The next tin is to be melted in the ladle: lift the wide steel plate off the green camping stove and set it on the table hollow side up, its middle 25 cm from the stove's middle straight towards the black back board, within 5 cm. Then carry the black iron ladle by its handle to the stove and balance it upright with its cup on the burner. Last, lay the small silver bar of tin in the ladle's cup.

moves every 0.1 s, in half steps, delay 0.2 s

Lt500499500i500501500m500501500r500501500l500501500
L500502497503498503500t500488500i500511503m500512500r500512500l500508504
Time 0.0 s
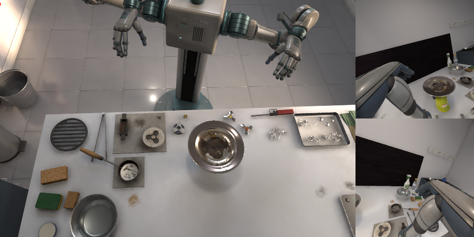C562 R466666414521586454444472422093t515490622i521603619m504605623r487605619l472601598e406671502 L599676403452580465504542591093t515510622i521397619m504395623r487394619l472398598e643720487

L500506492506494506500i500510503r500512500
L500512483513490513500t500489500m500511500r500510499
L499520476521484519500t500488500i500508502m500512500r500510500l500505502
L499528467528478526500t500489500i500511501m500512500r500512500l500506502
L499530462531474529500t500491500i500512501m500512500r500512500
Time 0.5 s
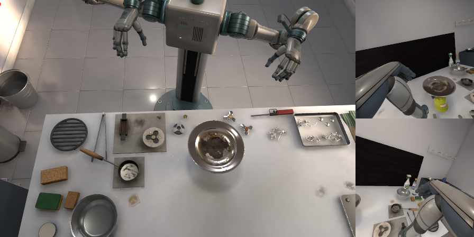C562 R466666414521586454444472422093t515490622i521603619m504605623r487605619l472601598e406671502 L599678400447579469494533594070t515495622i521408622m504411623r488409619l472407603e644718488

L501532460532472530500t500494500i500511500m500512500r500511500l501504502
L499534459533472532500t500496500i500510500m500512500r500512500l501503501
L499534459533472532500t500495500i500510500m500506500r500505500l500505502
L501534460533472532500t500494500i500506500m500504500r500505500l500508502
L499534462533472532500t500493500i500504500r500503500l500508502
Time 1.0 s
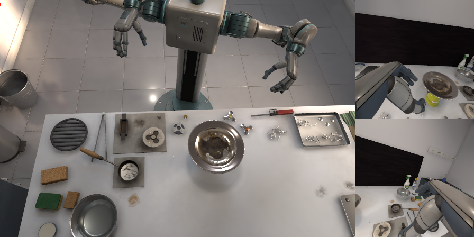C562 R466666414521586454444472422093t515490622i521603619m504605623r487605619l472601598e406671502 L598687390432569476465498594041t515484622i521427623m504429623r488427620l472415605e646710488

L499534462533472532500t500493500l500510502
L499534462533472532500t500497498i500505499m500502499l500508501
L498534460533472532500t501486495i500510498m500505498
L498534460533472532500t500498500i500499500m499500500
L499534462533472532500i500496501m500498501l500501500
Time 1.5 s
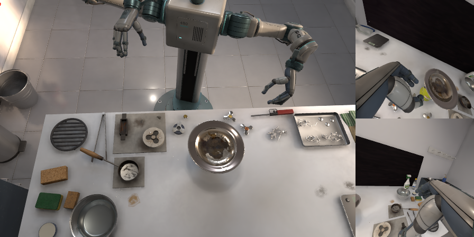C562 R466666414521586454444472422093t515490622i521603619m504605623r487605619l472601598e406671502 L598696379419553475449457575024t516473620i521435622m504433622r488430620l472428608e649703483

L498534463533472532500
L498534463533472532500
L498534463533472532500
L498534463535472530500
L496534462535472530500
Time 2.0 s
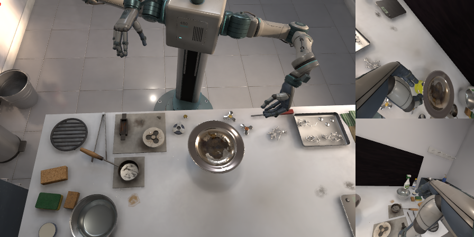C562 R466666414521586454444472422093t515490622i521603619m504605623r487605619l472601598e406671502 L597705369413535467453423543028t515474622i521431623m504431623r488430620l472429608e650697475

L496534462533472532500
L498534463533472532500
L496536465532472530500
L493540467528476526500
L489548474522482523500
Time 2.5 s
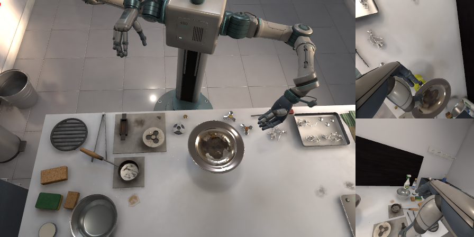C562 R466666414521586454444472422093t515490622i521603619m504605623r487605619l472601598e406671502 L596714358415522452473404505028t515474622i521431623m504431623r488430620l473429608e649693466

L486552483515488516500
L487556490507492507500
L487548496503496503500
L490534498
L494518500
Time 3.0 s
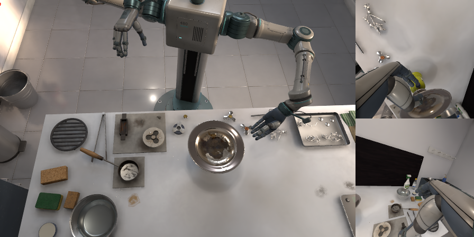C562 R466666414521586454444472422093t515490622i521603619m504605623r487605619l472601598e406671502 L593727353418517446486401491028t515474622i521431623m504431623r488430620l473429608e648693462

hold
hold
L499500499
L490502498
L479504498
L462508495
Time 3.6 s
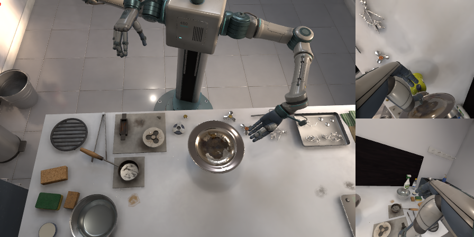C562 R466666414521586454444472422093t515490622i521603619m504605623r487605619l472601598e406671502 L592729353418517446486401491028t515474622i521431623m504431623r488430620l473429608e648693461

L449512491
L445512489
L446510488
L458506488
L468502490
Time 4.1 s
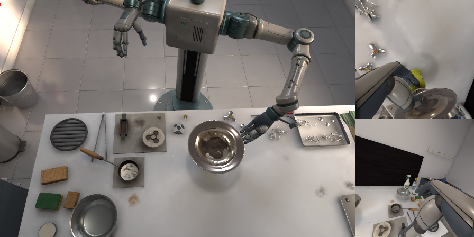C562 R466666414521586454444472422093t515490622i521603619m504605623r487605619l472601598e406671502 L581732351418517446486401491028t515474622i521431623m504431623r488430620l473429608e646691455

L477500491
L486498494t500495500i500507499m500506500r500505500l500505500
L494498497
L499496499497500503500t500495500m500506500r500506500l500504500
L500494500497500506500t500497499i500501500m500501499l500503500
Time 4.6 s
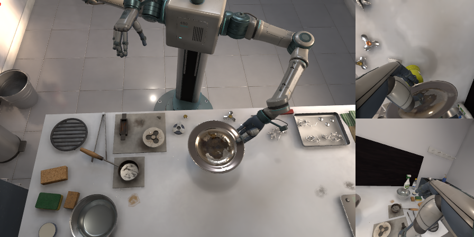C562 R466666414521586454444472422093t515490622i521603619m504605623r487605619l472601598e406671502 L574732348418517446486401491022t515471622i521435623m504434623r488433620l472431608e645690451

L501494501496500507500t501485495i499506499m500504498
Lt500497499i500499500m500502499
L500498500t501489496i500504499m500505499
Lt500502501i500498500m500499500
Lt501493498i500505499m500501500r500504500l500504500
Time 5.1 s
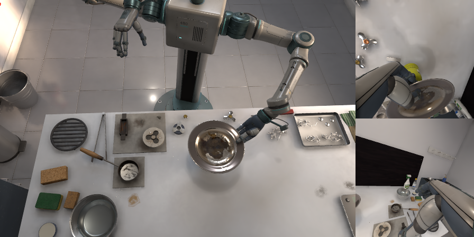C562 R466666414521586454444472422093t515490622i521603619m504605623r487605619l472601598e406671502 L574731348417512446489401493007t516461619i521439622m504439622r488438620l473435608e645690452

Lt502483492i499511497m500505498
Lt504472483i499518494m500509496l500504500
Lr501507497
Lt504475484i500518493m501510496r501508497l500503500
Lt505475484
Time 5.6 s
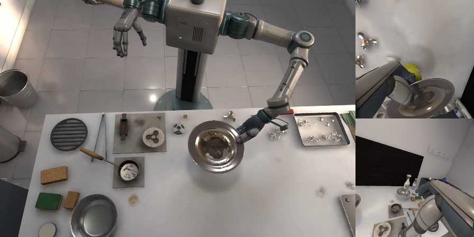C562 R466666414521586454444472422093t515490622i521603619m504605623r487605619l472601598e406671502 L574731348417513446489401493000t516454618i520443621m504441621r487440620l472440608e645690452

Li499519492m501510496r500505498l500502500
Lt504471482i496520492m500512496l500503500
hold
L500496500500500503500
L500490500499500504500
